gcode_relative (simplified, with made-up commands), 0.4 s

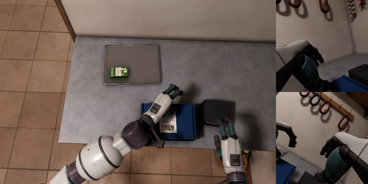R 800 -309 200, 74 0 -67, 67 1 74, 60, tips 21 18 153, 30 98 154, 6 98 154. L 936 -153 142, 40 -60 -69, -77 20 -61, 60, tips 21 -17 153, 30 -98 154, 6 -98 154. Base. Camera 633 12 1044, 35 0 -94, 3 -100 1

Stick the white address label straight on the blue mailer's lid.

T1 G91 G1 X0.0 Y0.0 Z0.0 A0.0 B0.0 C0.0 S59.7
T2 G91 G1 X3.4 Y-2.8 Z-20.9 A0.1 B0.3 C-0.6 S60.5
